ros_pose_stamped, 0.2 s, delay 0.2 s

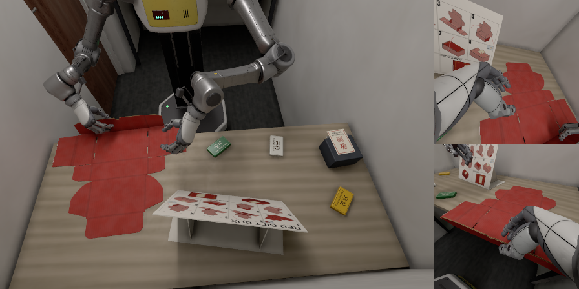R 472 -325 67, -15 52 -84, 98 16 -8, 20, tips 16 32 134, 25 68 135, 6 69 136, -12 70 131. L 657 -44 202, -22 -76 -60, -94 1 34, 43, tips 14 -21 134, 25 -80 135, 6 -80 135, -11 -81 131. Base. Camera 1085 110 899, -48 4 -88, 9 100 -1
right_pose: {position: {x: 0.4717, y: -0.3248, z: 0.0671}, orientation: {x: -0.628, y: -0.725, z: -0.152, w: 0.238}}
right_gripper: {position: 0.0200}
right_thumb: {thumb_x: 0.0156, thumb_y: 0.0324, thumb_z: 0.1341}
right_index: {index_x: 0.0246, index_y: 0.0685, index_z: 0.1353}
right_middle: {middle_x: 0.0062, middle_y: 0.0687, middle_z: 0.1356}
right_ring: {ring_x: -0.0117, ring_y: 0.0696, ring_z: 0.1314}
left_pose: {position: {x: 0.6568, y: -0.0438, z: 0.2025}, orientation: {x: 0.680, y: -0.583, z: 0.183, w: 0.405}}
left_gripper: {position: 0.0431}
left_thumb: {thumb_x: 0.0137, thumb_y: -0.0210, thumb_z: 0.1342}
left_index: {index_x: 0.0250, index_y: -0.0803, index_z: 0.1354}
left_middle: {middle_x: 0.0061, middle_y: -0.0803, middle_z: 0.1353}
left_ring: {ring_x: -0.0111, ring_y: -0.0813, ring_z: 0.1314}
base: {forward: 0.0000, left: 0.0000, turn_left: 0.000}

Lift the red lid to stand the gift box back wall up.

right_pose: {position: {x: 0.4724, y: -0.3332, z: 0.0670}, orientation: {x: -0.637, y: -0.719, z: -0.157, w: 0.228}}
right_gripper: {position: 0.0198}
right_thumb: {thumb_x: 0.0157, thumb_y: 0.0323, thumb_z: 0.1341}
right_index: {index_x: 0.0245, index_y: 0.0685, index_z: 0.1352}
right_ring: {ring_x: -0.0117, ring_y: 0.0696, ring_z: 0.1313}
left_pose: {position: {x: 0.6567, y: -0.0436, z: 0.2024}, orientation: {x: 0.680, y: -0.583, z: 0.183, w: 0.405}}
left_gripper: {position: 0.0432}
left_thumb: {thumb_x: 0.0141, thumb_y: -0.0207, thumb_z: 0.1342}
left_ring: {ring_x: -0.0111, ring_y: -0.0808, ring_z: 0.1313}
base: {forward: 0.0001, left: 0.0000, turn_left: 0.000}
